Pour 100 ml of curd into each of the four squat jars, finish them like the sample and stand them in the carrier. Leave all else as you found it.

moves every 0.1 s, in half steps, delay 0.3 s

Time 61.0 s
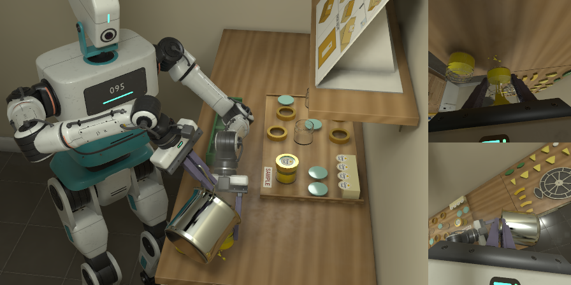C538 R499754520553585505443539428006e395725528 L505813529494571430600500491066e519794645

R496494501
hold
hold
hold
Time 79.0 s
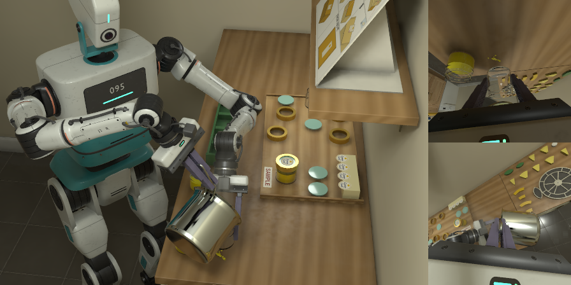C538 R500754520551586504443537427006e396723529 L505813529494571430600500491064e526786647

hold
R497494503496500501500
R497494503
R500494503
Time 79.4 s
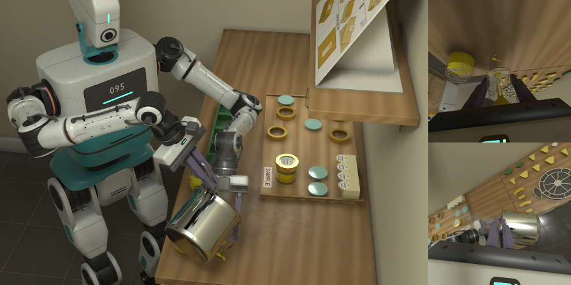C538 R500753520551586503442537427006e397722530 L505813529494571430600500491064e526786647

R500494503
R499494501497500503500
R497494503
R497494503496500501500
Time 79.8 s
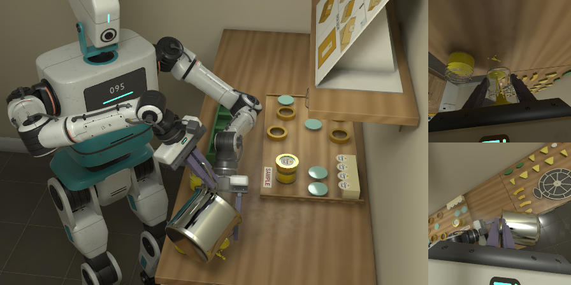C538 R500754521550586503442536427006e397722530 L505813529494571430600500491064e526786647

R500494503
R499492501
R497492503497500503500
hold
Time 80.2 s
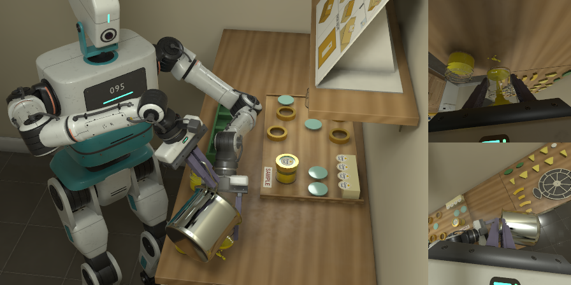C538 R501754521550587502442535426006e398722531 L505813529494571430600500491065e526786647

R499494501
hold
hold
hold
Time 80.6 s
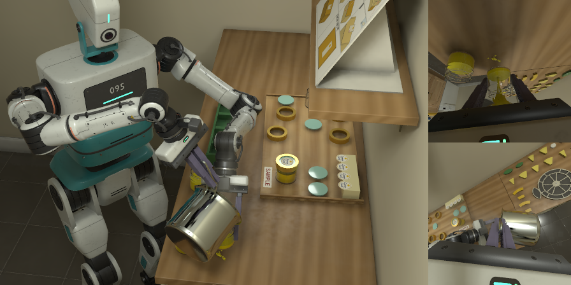C538 R501753521549587501441534426006e398721531 L505813529494571430600500491065e526786647

hold
R497494503
R499494504496500501500
hold
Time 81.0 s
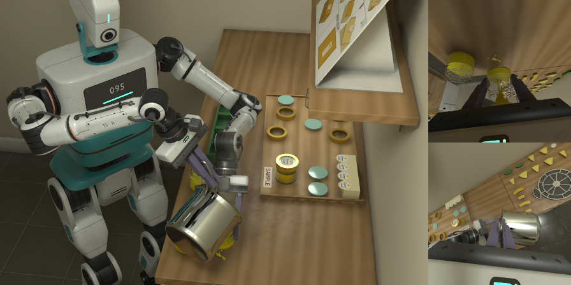C538 R501753521549587501442534426006e398721531 L505813529494571430600500491065e526786647

R500492503497500503500
R500494503497500503500
hold
R497494503496500501500
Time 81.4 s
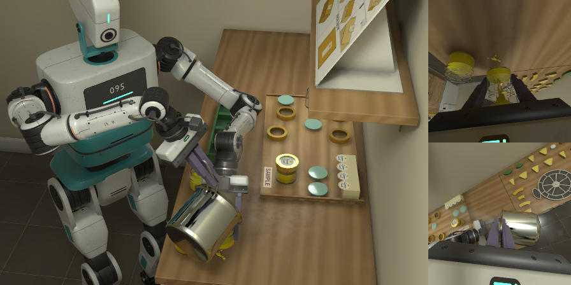C538 R501753522548588501441533426006e399721531 L505813529494571430600500491065e526786647

hold
R500492503497500503500
hold
hold
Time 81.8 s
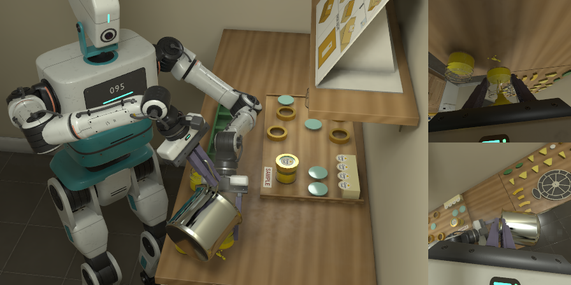C538 R501753522548588500441532426006e399721532 L505813529494571430600500491065e526786647

hold
hold
R497496503496500501500
R499494504
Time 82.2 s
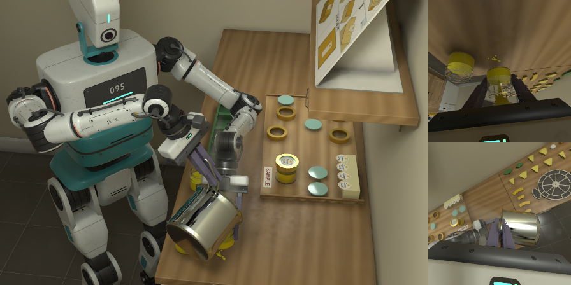C538 R502753522548588500441532426006e400721532 L505813529494571430600500491065e526786647

hold
R499494501497500503500
hold
hold
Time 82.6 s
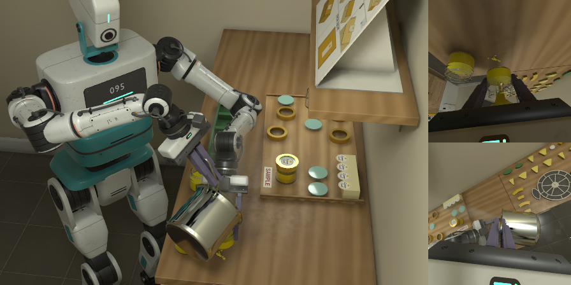C538 R502753523548588499441531425006e400720532 L505813529494571430600500491065e526786647

hold
hold
hold
hold
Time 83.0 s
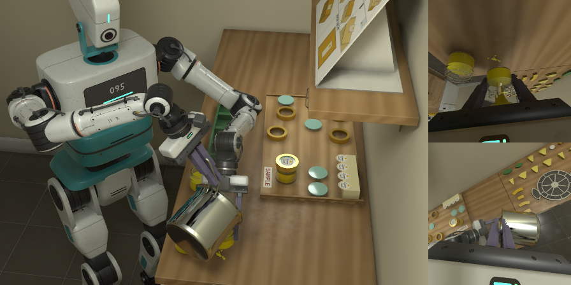C538 R502753523547588499441530425006e400720533 L505813529494571430600500491065e526786647

hold
hold
hold
hold
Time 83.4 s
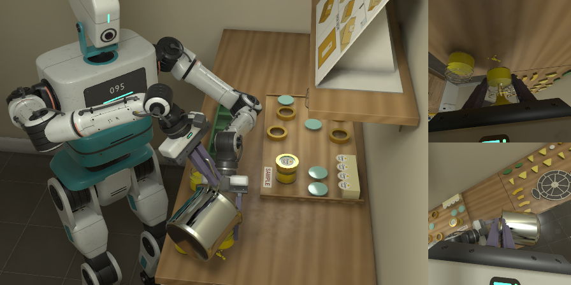C538 R502753523547588499441531425006e400720533 L505813529494571430600500491065e526786647

hold
R490496493503500497500
R484498485508500491500
R475502474515500487500
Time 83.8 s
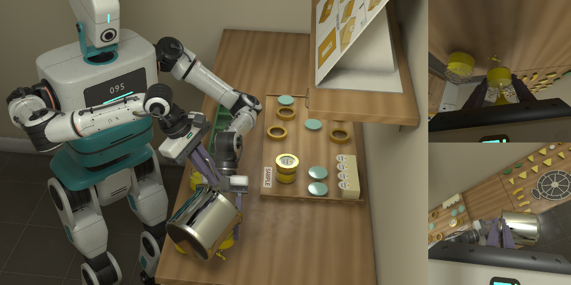C538 R502753523547588499441531425006e400720533 L505813529494571430600500491065e526786647

R471504469520500486500
R474504469518500487500
R477502475517500488500
R480500481513500490500
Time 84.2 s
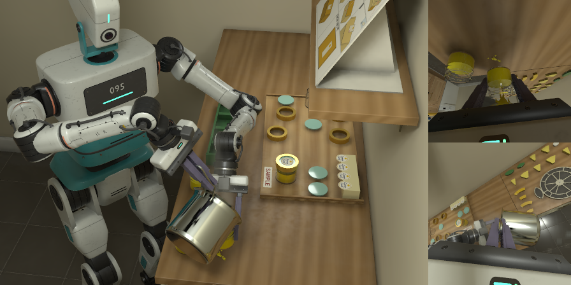C538 R497755516557581511445548431006e392727526 L505813529494571430600500491065e526786647

R484500485508500491500
R490496490506500494500e491502494
R493496496504500499500e496496499
R496494499
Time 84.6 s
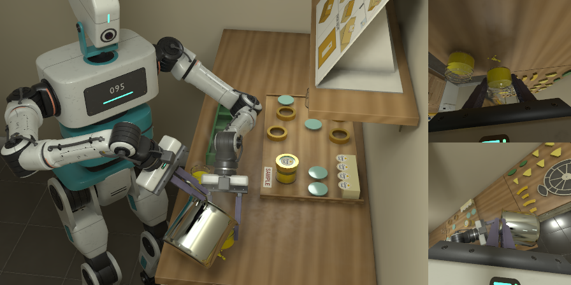C538 R494756512563576518449557435006e385733523 L505813529494571430600500491065e526786647

hold
hold
hold
hold
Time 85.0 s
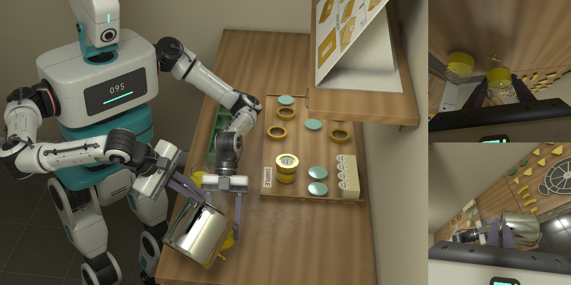C538 R493756511563575519450559437006e385733523 L505813529494571430600500491065e526786647

hold
hold
hold
hold
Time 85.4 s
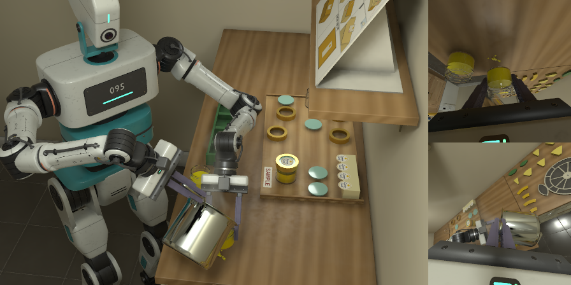C538 R493756511563575519450559437006e385733523 L505813529494571430600500491065e526786647

hold
hold
hold
hold
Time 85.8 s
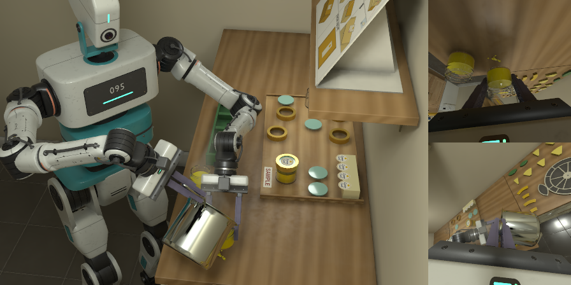C538 R493756511563575519450559437006e385733523 L505813529494571430600500491065e526786647

hold
hold
hold
hold
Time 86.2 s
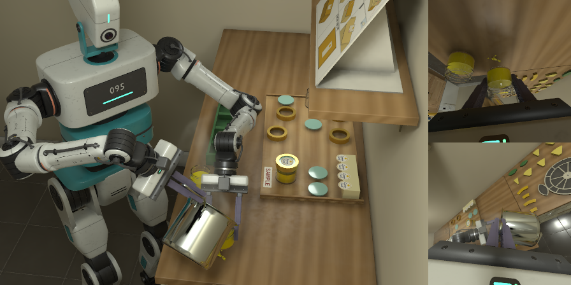C538 R493756511563575519450559437006e385733523 L505813529494571430600500491065e526786647

hold
hold
hold
L509498514
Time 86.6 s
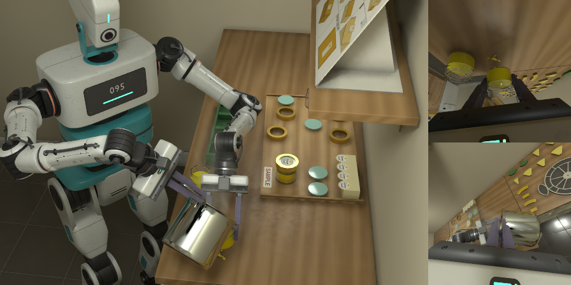C538 R493756511563575519450559437006e385733523 L505813529494571430600500491065e526786647

L520498528
L529498542
L526498553500502500500
L515502570500508500500
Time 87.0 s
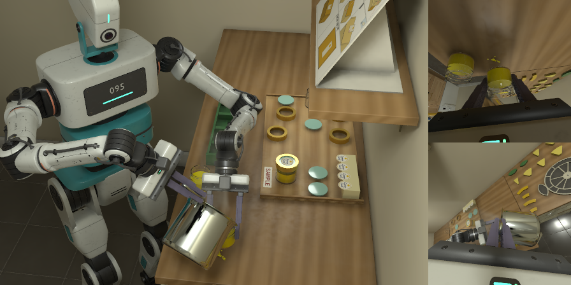C538 R493756511563575519450559437006e385733523 L508813533494571430600500491065e527786650

L502508588500514500500
L496510596500514500500e516476599
L495508595500514500500
L495508595501516501500
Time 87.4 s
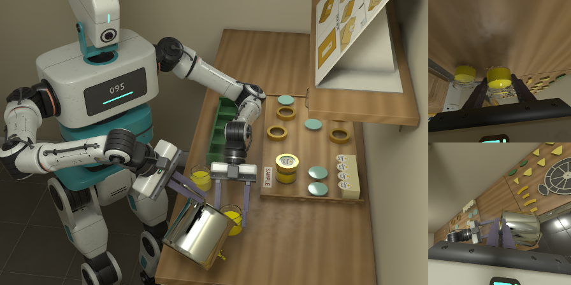C538 R493756511563575519450559437006e385733523 L511814547490571430599500486065e531784666

L495510595501516501500
L496514588500514500500
L496520574500512500500
L498530542500508500500
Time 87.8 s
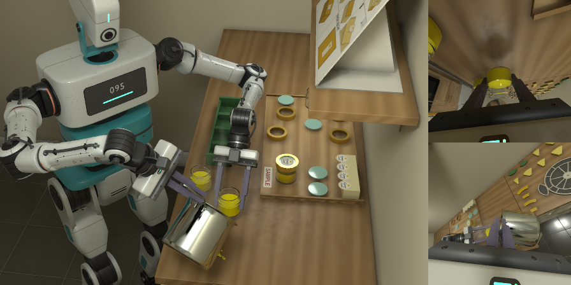C538 R493756511563575519450559437006e385733523 L510817571481571432596500474065e532776688

L500540514
L501536501
L500522500500500500513
L499510501
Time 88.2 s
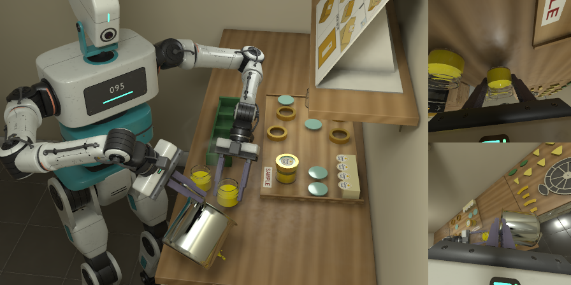C538 R493756511563575519450559437006e385733523 L510823578478571433595500469065e531771699

hold
hold
hold
hold
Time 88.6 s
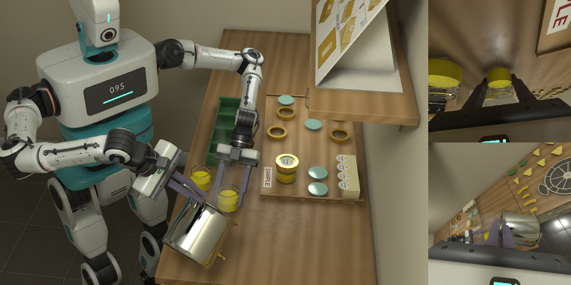C538 R493756511563575519450559437006e385733523 L510826578478571433595500469078e530772698

hold
hold
L502484510
L506466520
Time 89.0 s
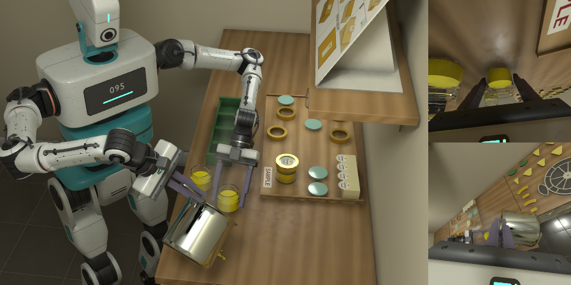C538 R493756511563575519450559437006e385733523 L510826578478571433595500469078e530772698

L510450530
L512444537500500500508
L518446545500496500500
L525454555500494500500
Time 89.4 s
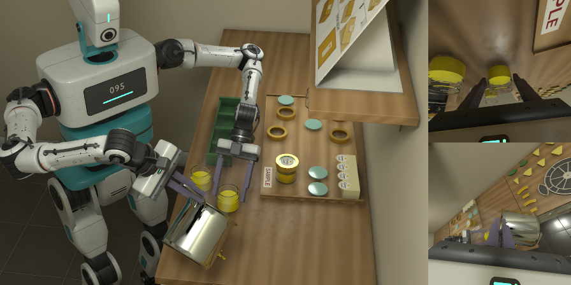C538 R493756511563575519450559437006e385733523 L511820582478571433595500469078e530766702

L537474571500490500500
L545490585499486501500
L550496592499484501500e444382552
L555494592500482500500e439416546
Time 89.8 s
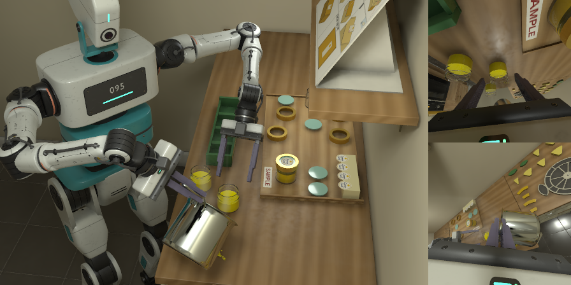C538 R493756511563575519450559437006e385733523 L517810594482571432597500474086e527746714

L557494594500482500500e433446552
L553496595500482500500e433470549
L551496594500482500500
L553496595501484501500
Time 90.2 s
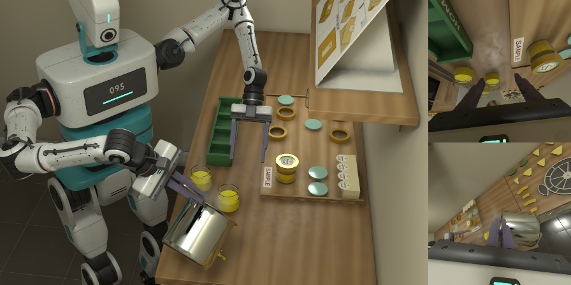C538 R493756511563575519450559437006e385733523 L529809615491571430599500487086e513726725

L553496595501484501500
L551496594501482499500
L551498594501482499500e445512531
L553496595500484500500e452528529
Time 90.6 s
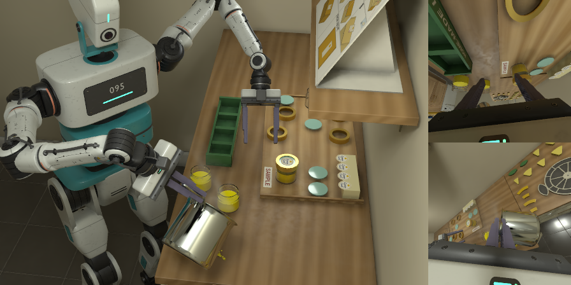C538 R493756511563575519450559437006e385733523 L541808636500570429600500501086e499724735

L553496595501484501500e459530525
L553498595503482500500e468518516
L554498594501482499500e473522513
L554496594500482500500e476530513
